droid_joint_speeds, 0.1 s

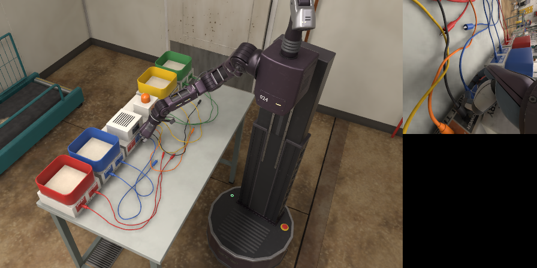R joints -22 36 23 82 35 -41 -46, 291 -536 31, -10 -54 -83, 95 20 -25, 1, tips 16 30 91, 16 48 92, 5 38 52, -9 37 46, -18 35 42. Torso joints 839. Base. Camera 1134 376 1262, -59 -40 -70, -59 80 4

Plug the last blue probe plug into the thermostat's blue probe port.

[-0.03, -0.03, 0.02, 0.07, -0.04, -0.03, 0.03, 1.00, -0.001, -0.024, 0.025, -0.004, 0.016, 0.025, 0.000, 0.000, 0.000, 0.000, 0.000, 0.000, 0.000, 0.000, 0.000, 0.000, 0.000, 0.000, 0.00]
